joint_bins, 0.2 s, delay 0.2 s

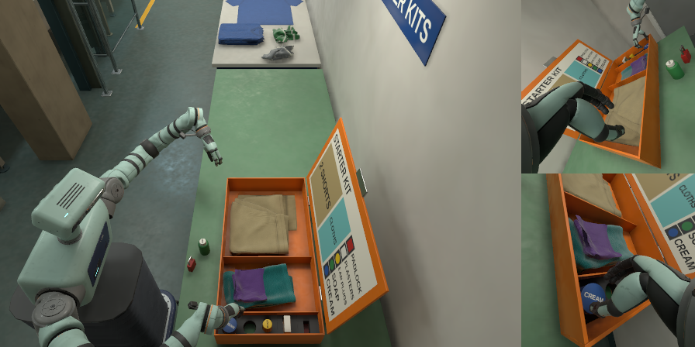R joints 96 70 -81 101 105 -60 32, 578 -176 92, -9 -7 -99, 77 62 -11, 45, tips 13 12 105, 18 68 105, 3 71 105. L joints 31 76 23 92 143 -107 0, 490 419 242, 16 -20 -97, -62 74 -26, 32, tips 13 -17 104, 18 -62 105, 3 -62 105. Torso joints 160. Base. Camera 677 -549 1238, 1 67 -74, 100 -1 0

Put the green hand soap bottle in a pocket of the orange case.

137 123 128 134 123 124 149 158 128 128 128 128 128 128 128 128 128 128 128 128 128 128 128 128 102 128 128 128 128 128 128 128 128 128 128 128 128 128
